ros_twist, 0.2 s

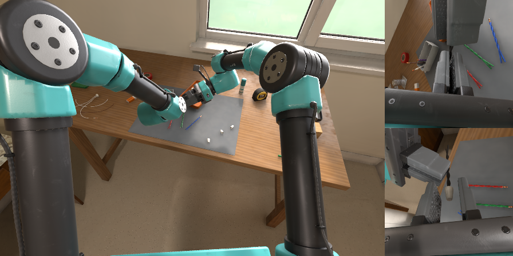R 678 -12 154, -20 90 -38, 96 11 -25, 28. L 659 32 154, 78 -37 -50, -61 -27 -75, 4. Camera 48 -4 696, 66 -3 -75, -5 -100 0

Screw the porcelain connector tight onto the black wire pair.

right_twist: {linear: {x: -0.001, y: 0.006, z: 0.001}, angular: {x: 0.58, y: 0.08, z: -0.16}}
right_gripper: {position: 0.028}
left_twist: {linear: {x: 0.004, y: 0.000, z: 0.005}, angular: {x: -0.06, y: 0.31, z: -0.05}}
left_gripper: {position: 0.000}
